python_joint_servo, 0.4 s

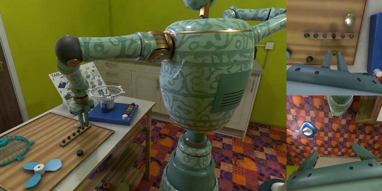R joints 50 118 -25 136 -96 111 -151, 234 -399 401, 0 0 -100, 57 82 1, 110. L joints 52 97 -88 110 95 -59 -122, 259 518 88, 0 0 -100, 43 -90 0, 18. Torso joints 396. Base. Camera -585 618 573, 82 -42 -38, -46 -89 0
right.servo_j([0.864, 2.051, -0.438, 2.381, -1.678, 1.934, -2.635])
right.gripper.move(0.110)
left.servo_j([0.911, 1.697, -1.543, 1.922, 1.659, -1.025, -2.128])
left.gripper.move(0.018)
torso.move(0.396)
base.move(0.000, 0.000, 0.000)

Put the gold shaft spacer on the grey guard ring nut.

right.servo_j([0.865, 2.052, -0.440, 2.381, -1.678, 1.932, -2.634])
left.servo_j([1.041, 1.650, -1.382, 2.027, 1.822, -1.390, -1.893])
left.gripper.move(0.000)
